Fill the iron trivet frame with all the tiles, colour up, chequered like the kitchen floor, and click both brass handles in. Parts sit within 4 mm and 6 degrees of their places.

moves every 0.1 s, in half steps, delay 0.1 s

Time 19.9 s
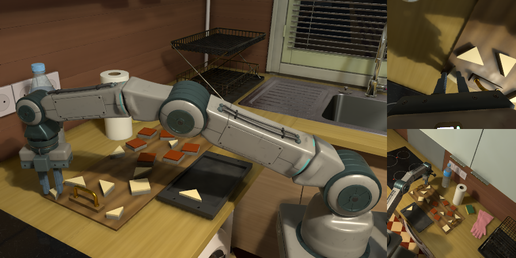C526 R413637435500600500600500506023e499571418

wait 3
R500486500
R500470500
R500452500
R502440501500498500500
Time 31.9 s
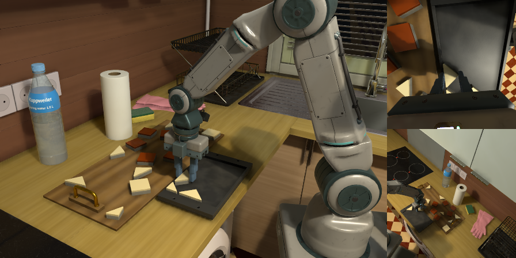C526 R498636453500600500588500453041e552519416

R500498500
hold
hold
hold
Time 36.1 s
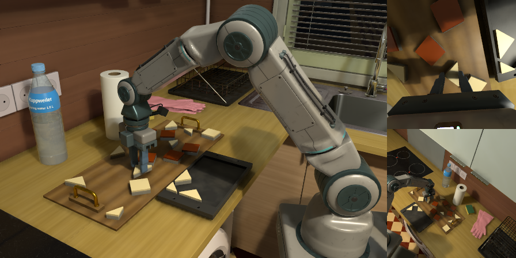C526 R465634462499600500572501430033e528533418

R569468494500490500500
R590474491500490500500
R604482489500490500500
R610488488499488497500
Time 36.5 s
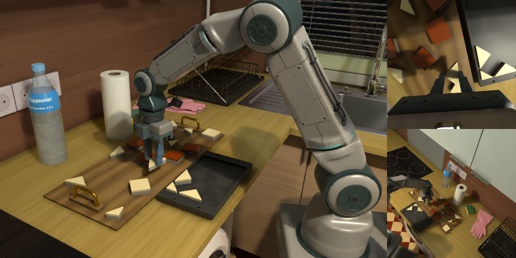C526 R475628461499600500576501434033e540525417

R612492489499488497500
R612496489500488500500
R612500489500490500500
R612504489498490499500
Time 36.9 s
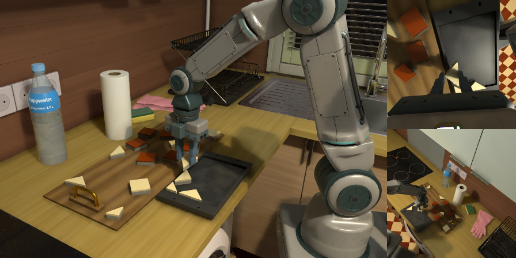C526 R498626459499600500581501441033e559517415

R606510490499488497500
R596516490501488498500
R573518492501490498500
R547516495500492500500
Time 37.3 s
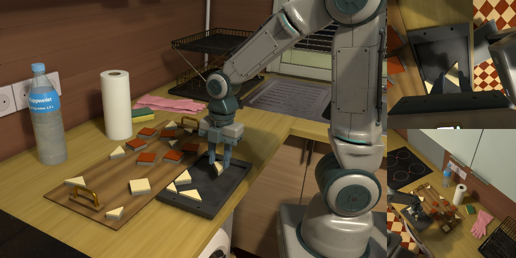C526 R523628456499600501586501449033e577513415

R523512499498494499500
R510508500
hold
hold
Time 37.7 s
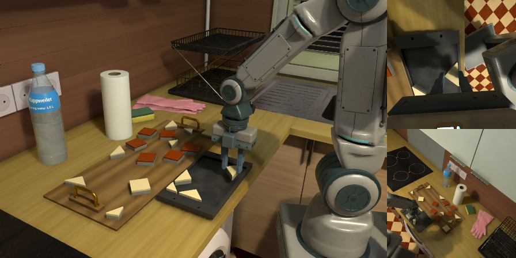C526 R530631456500600500588500453033e580513414

hold
R500502500
R500506500
R500518500
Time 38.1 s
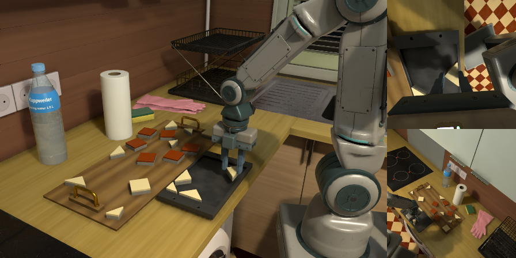C526 R530632456500600500588500453033e580513414

R500526500
R500522500
R503512499
R504504498
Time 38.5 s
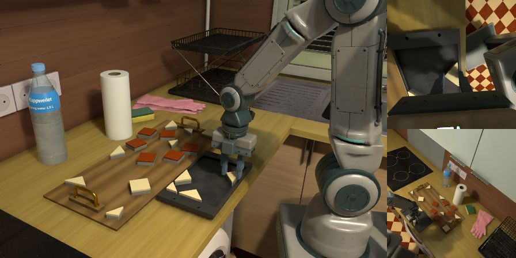C526 R530636456500600500588500453033e576513415

hold
R500500500
hold
R500500500500500500510
R500500500500500500506
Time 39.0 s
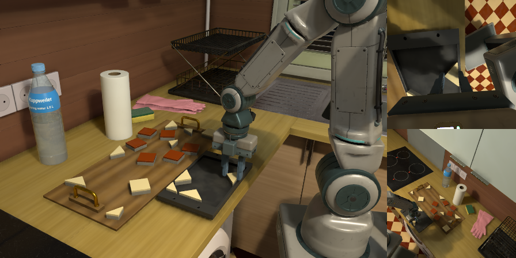C526 R530636456500600500588500453033e575514415

hold
hold
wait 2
R500490500
R498478503
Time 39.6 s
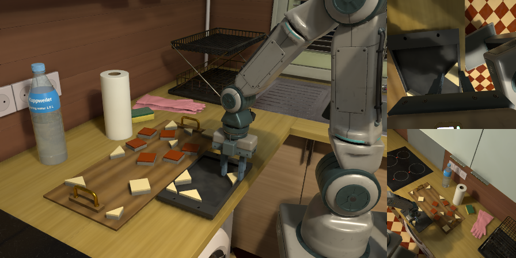C526 R530636456500600500588500453039e575514415

R487472515502498501500
R471474531502498501493
R454480551500498500500
R441484566
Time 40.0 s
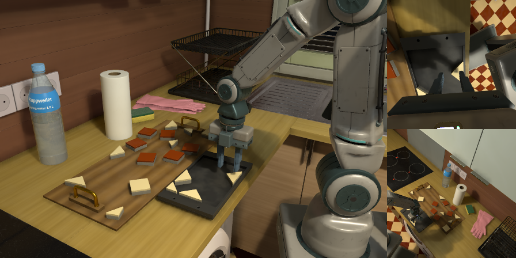C526 R528631459499600501588501453037e576513415

R435490574500496500500
R432494575
R433496573500496500500
R433498573
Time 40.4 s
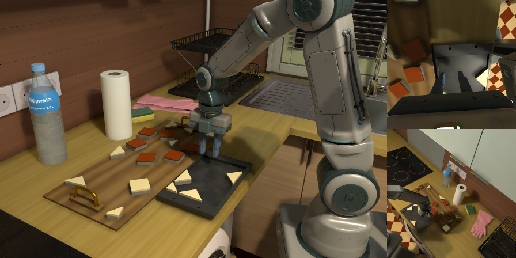C526 R513629475500600500589501455032e560517420

R433500573500498500500
R435502574502498501500
R434504576502496501500
R435506574
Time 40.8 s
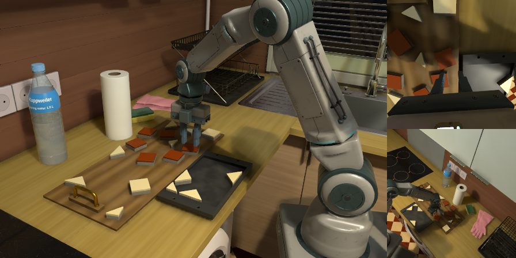C526 R500628489500600500590500457032e545524428

R441510566500496500500
R449512557
R462512542501498503500
R475512526501498503500
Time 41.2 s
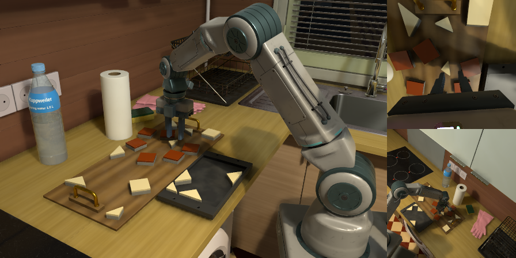C526 R488630503500600500591500459032e533534437

R489508512
hold
hold
hold
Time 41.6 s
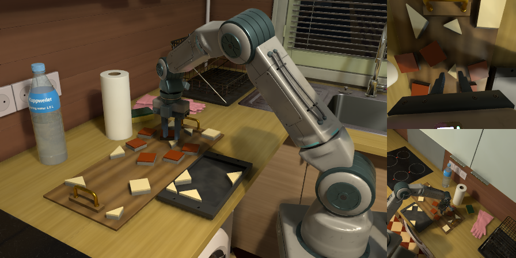C526 R485632506499600500592501460032e531538440

R502512501
R502526501
R502526501
R500518500500498500500
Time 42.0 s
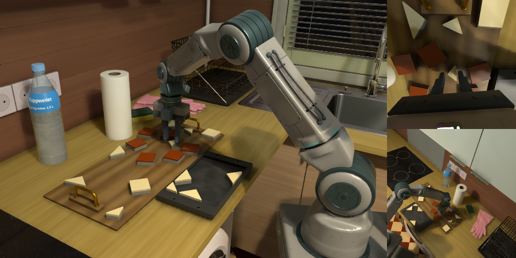C526 R485634506499600500592501460032e530538441

hold
R501504498
hold
R500500500500500500468
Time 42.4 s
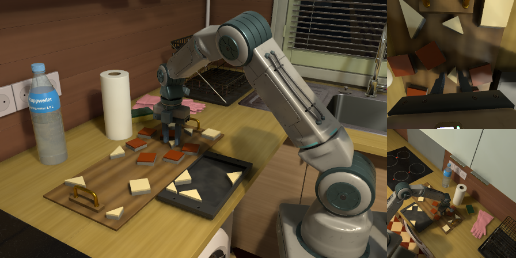C526 R485637506499600500592501461032e529539441

hold
hold
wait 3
R500486500
R501472498500502500500
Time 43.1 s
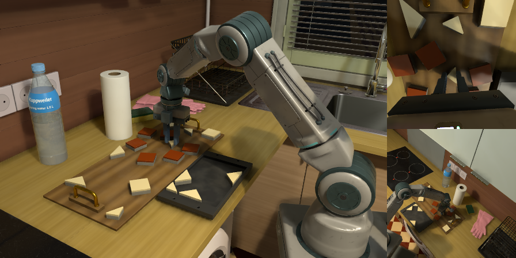C526 R485637506499600500592501461023e529539441

R508462491500512500500
R518462484500522500500
R530468474500530500500
R537474467500532500500
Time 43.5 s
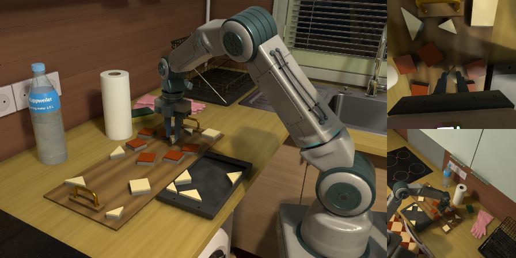C526 R487630505499600500589501454023e532536438

R542482463501534498500
R545488463501536498500
R543494462498536499500
R544496460498536499500
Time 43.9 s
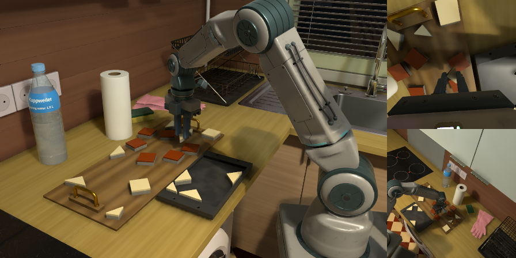C526 R495626497499600501574501433023e538529431

R545500463500534500500
R543502462500534500500
R543508462500536500500
R542512463500536500500
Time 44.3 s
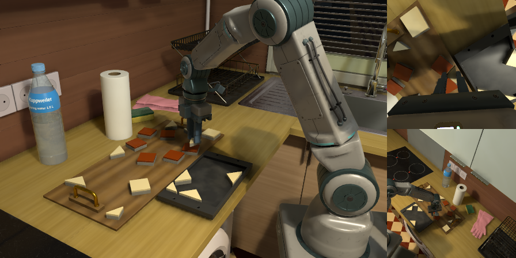C526 R504626489499600501555501417023e545524424

R535516470500532500500
R523518480500528500500
R512514489498520499500
R505508496500510500500
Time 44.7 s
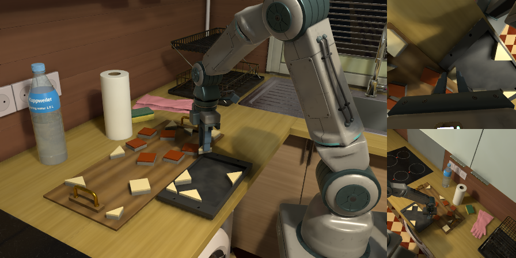C526 R512629483499600501534501406023e549521421

R501502498500504500500
hold
hold
hold
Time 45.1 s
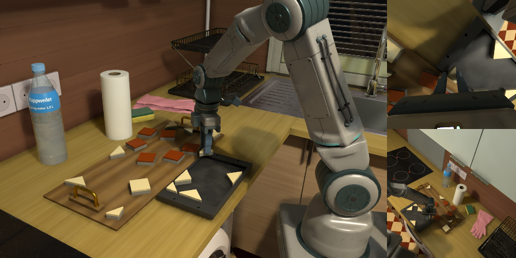C526 R512630483499600501529501404023e549521420

R502504501
R502508501
R502520501
R501528503
R499524504
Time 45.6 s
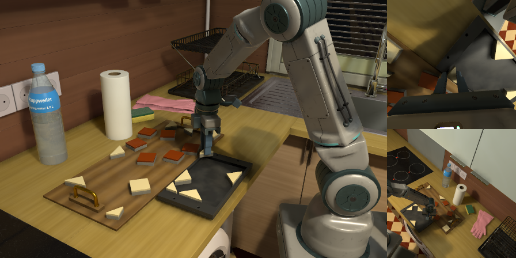C526 R512632483499600501529501404023e548522421

R498514506
hold
hold
hold
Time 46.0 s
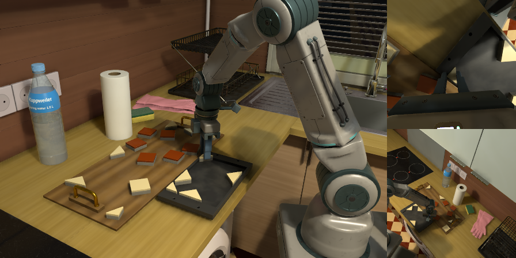C526 R512636484499600501529501404023e545523422

hold
R500500500500502500510
R500500500500502500506
R500500500500500500500
hold
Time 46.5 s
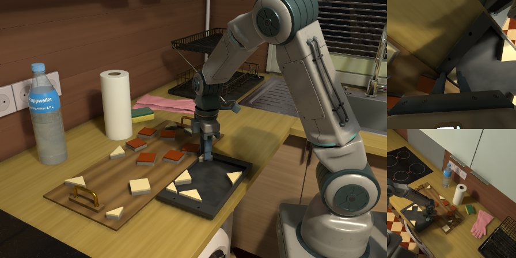C526 R512636484499600501528501404028e545523422

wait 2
R500488500
R497478501500498500500
R479474503500488500500
R456476504500478500514
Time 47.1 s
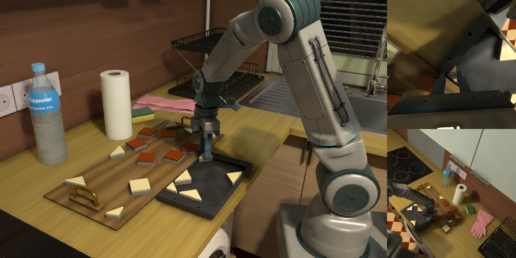C526 R512634484499600501529501404029e546522422

R431482506500470500500
R413486506500464500500
R405490508500462500500
R402494509500462500500
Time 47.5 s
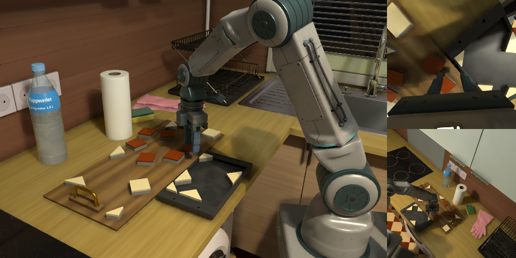C526 R499629485499600501548501412043e542525423

R402496509500464500500
R402498509500464500500
R402500509500464500500
R403502507499462502500
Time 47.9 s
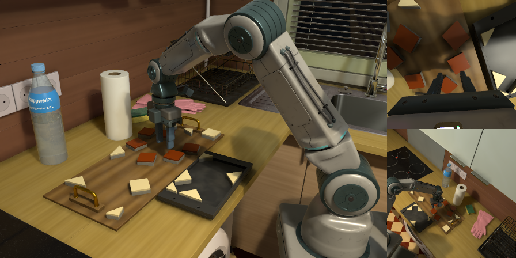C526 R478628486500600501570501428043e531533426

R402506509499462502500
R405508508501464503500
R412510508502464501500
R425510507500464500500
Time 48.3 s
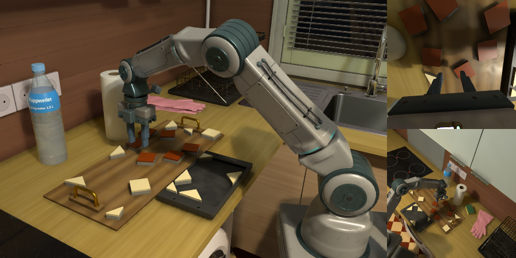C526 R458629488499600500586501450043e520543432

R445514506500466500500
R465514505499472502500
R483506500501484503500
hold
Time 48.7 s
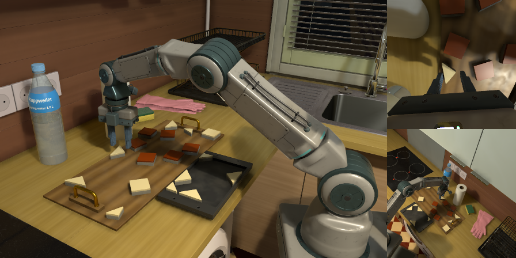C526 R446632489500600500595500470043e514553436

hold
R500500500500500500500
hold
R502502501
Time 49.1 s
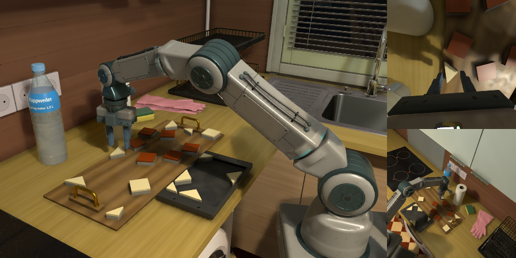C526 R445632489499600501597501474043e513553437

R503512499
R501524498
R499526497
R500518500
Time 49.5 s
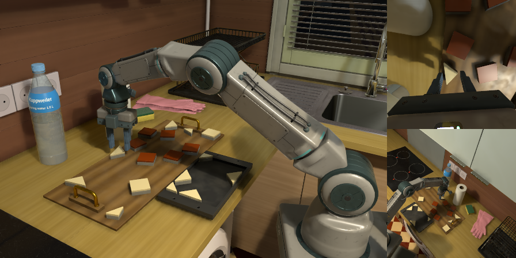C526 R445634489499600500597501474043e513554437

hold
R500502500
R500502500500500500460
R500502500500500500460
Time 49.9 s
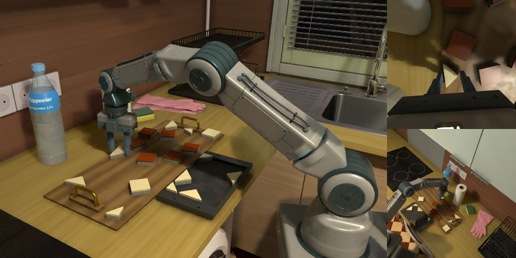C526 R445637489499600500597501474043e513555437

R500500500500500500467
hold
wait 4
R500486500
R503472499
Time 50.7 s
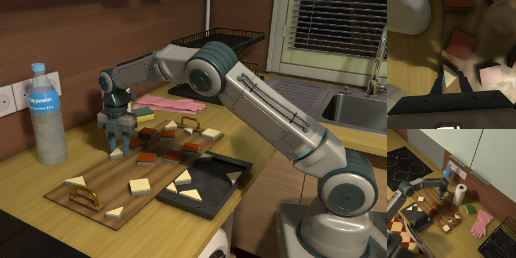C526 R445637489499600500597501474033e513555437

R519462494500502500500
R539462488500506500500
R565468479500508500500
R585474471500508500500
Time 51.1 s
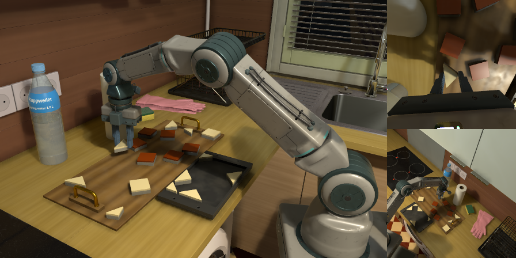C526 R450630487499600501596501472033e516549435

R598480465500510500500
R604486464499510497500
R605492463499510497500
R606496465498510499500
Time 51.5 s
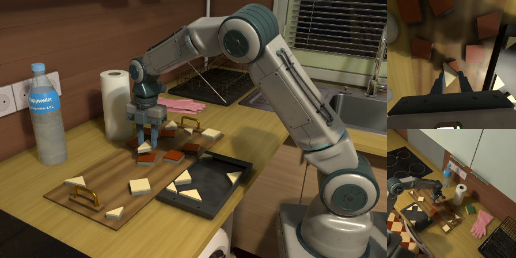C526 R471626480499600501594501465033e529534427

R607500464500508500500
R606504465501508498500
R598510465499510497500
R591514470498510499500
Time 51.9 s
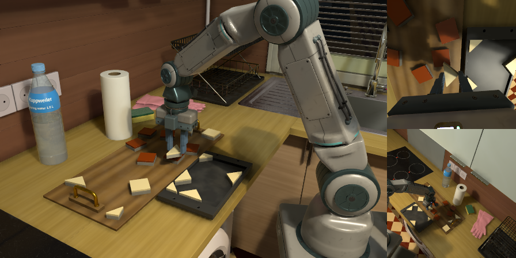C526 R493627473499600501591501459033e545523421

R569516477498508499500
R547514484500508500500
R523512491
R509508497
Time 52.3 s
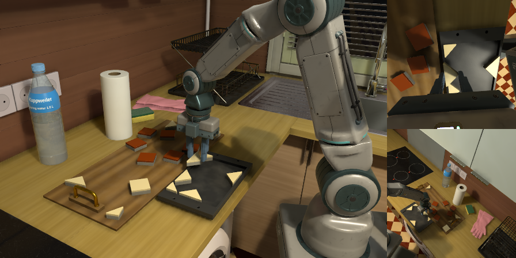C526 R506630468499600501588501453033e556518419

R502502501
hold
R499500502500502500500
R500500500
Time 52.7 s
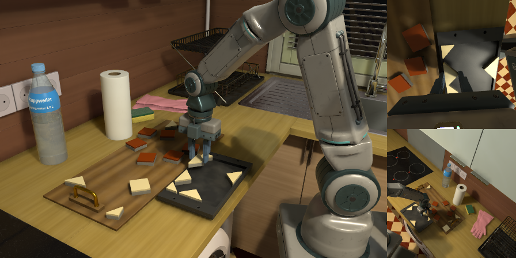C526 R507631468499600500588501453033e556518418

hold
hold
R500502500
R500508500
R500518500500502500500
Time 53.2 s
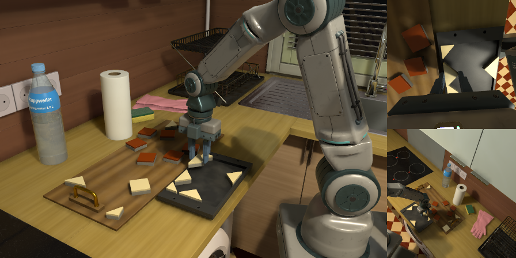C526 R507631468499600500588501452033e556518418

R500526500
R499524502
R498514503
hold
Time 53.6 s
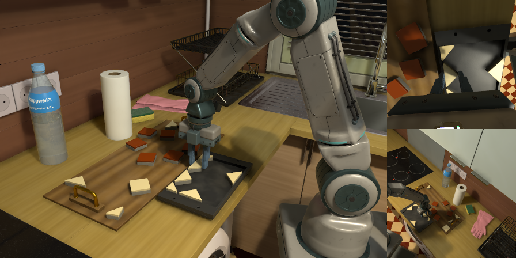C526 R507636469499600500588501452033e553519419

hold
R500500500
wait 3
R500500500500500500510
R500500500500500500506
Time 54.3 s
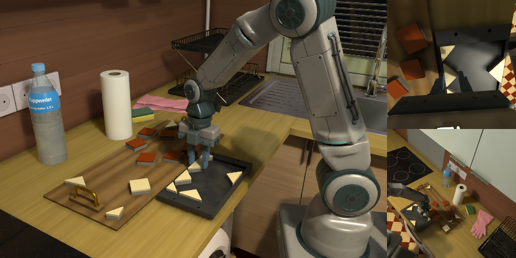C526 R507636469499600501588501452033e552520420

hold
hold
hold
hold
R500490500
